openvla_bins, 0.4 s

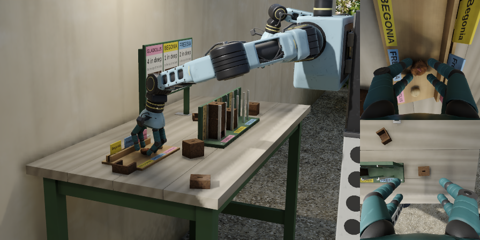R 357 -250 2133, -24 91 34, 42 -22 88, 74, tips 19 -45 131, 19 45 131, -19 45 131, -19 -45 131. L -110 91 1611, -21 93 32, -87 -32 38, 28, tips 18 22 131, 19 -22 131, -19 -22 131, -19 23 131. Base. Camera 498, 0 -97 -24

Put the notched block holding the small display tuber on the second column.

128 128 128 128 128 128 170 128 128 128 128 128 128 128 128 128 128 128 128 121 133 107 130 128 128 27 128 125 128 128 132 127 128 133 127 128 123 127 128 128 128
